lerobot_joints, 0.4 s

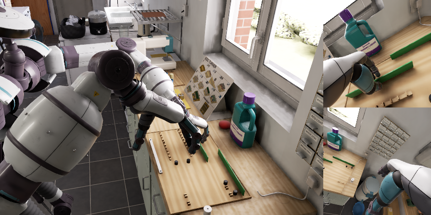R joints 98 72 -46 112 78 -94 34, 621 -423 479, 0 0 -100, 100 0 0, 119, tips 21 -14 152, 30 130 154, 6 130 155. L joints 105 35 -112 91 43 -59 92, 839 138 42, 7 -2 -100, -97 -23 -7, 18, tips 21 -39 154, 30 -77 154, 6 -77 154. Torso joints 522. Base. Camera 587 -962 922, 4 85 -52, 100 -4 1
{"right_j1.pos": 97.5, "right_j2.pos": 72.5, "right_j3.pos": -45.9, "right_j4.pos": 111.6, "right_j5.pos": 78.2, "right_j6.pos": -93.9, "right_j7.pos": 33.7, "right_grip.pos": 100, "right_thumb_x.pos": 21.3, "right_thumb_y.pos": -13.5, "right_thumb_z.pos": 151.9, "right_index_x.pos": 29.9, "right_index_y.pos": 129.6, "right_index_z.pos": 153.6, "right_middle_x.pos": 5.8, "right_middle_y.pos": 130.3, "right_middle_z.pos": 154.5, "left_j1.pos": 104.9, "left_j2.pos": 34.6, "left_j3.pos": -111.7, "left_j4.pos": 90.7, "left_j5.pos": 42.8, "left_j6.pos": -58.7, "left_j7.pos": 92.5, "left_grip.pos": 15, "left_thumb_x.pos": 21.0, "left_thumb_y.pos": -38.7, "left_thumb_z.pos": 153.5, "left_index_x.pos": 29.6, "left_index_y.pos": -77.1, "left_index_z.pos": 154.5, "left_middle_x.pos": 5.9, "left_middle_y.pos": -76.8, "left_middle_z.pos": 154.1, "t1.pos": 521.9, "forward.pos": 0.0, "left.pos": 0.0, "turn_left.pos": 0.0}

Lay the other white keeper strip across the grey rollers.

{"right_j1.pos": 97.5, "right_j2.pos": 72.5, "right_j3.pos": -45.9, "right_j4.pos": 111.6, "right_j5.pos": 78.2, "right_j6.pos": -93.9, "right_j7.pos": 33.7, "right_grip.pos": 100, "right_thumb_x.pos": 21.3, "right_thumb_y.pos": -13.4, "right_thumb_z.pos": 152.0, "right_index_x.pos": 30.0, "right_index_y.pos": 129.5, "right_index_z.pos": 153.6, "right_middle_x.pos": 5.7, "right_middle_y.pos": 130.2, "right_middle_z.pos": 154.5, "left_j1.pos": 106.0, "left_j2.pos": 35.1, "left_j3.pos": -110.9, "left_j4.pos": 91.6, "left_j5.pos": 44.1, "left_j6.pos": -59.8, "left_j7.pos": 91.3, "left_grip.pos": 15, "left_thumb_x.pos": 21.1, "left_thumb_y.pos": -38.5, "left_thumb_z.pos": 152.7, "left_index_x.pos": 29.6, "left_index_y.pos": -77.6, "left_index_z.pos": 154.7, "left_middle_x.pos": 5.9, "left_middle_y.pos": -76.7, "left_middle_z.pos": 154.2, "t1.pos": 521.9, "forward.pos": 0.2, "left.pos": -0.1, "turn_left.pos": 0.0}
